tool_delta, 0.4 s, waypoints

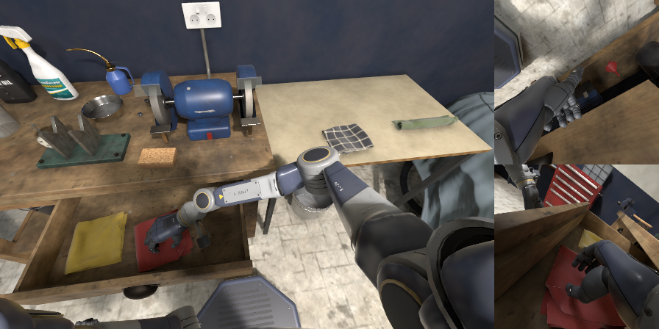R -257 654 165, -26 94 -20, -91 -31 -26, 33, tips 15 23 124, 21 71 125, 4 72 125, -13 72 121, -27 73 109. L -447 686 -11, -23 -1 97, 0 -100 -1, 0, tips 64 -96 80, 20 -33 103, 5 -36 101, -8 -31 95, -22 -29 72. Base. Head -8 53. Camera 1400, 0 80 60, 100 0 0

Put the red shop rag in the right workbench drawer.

R515482493500500500502t501498501i500501500m500500500r500500500l500500501 L500500500501500500500t500500500i500500500m500499500r500500500l500500500 B500500500
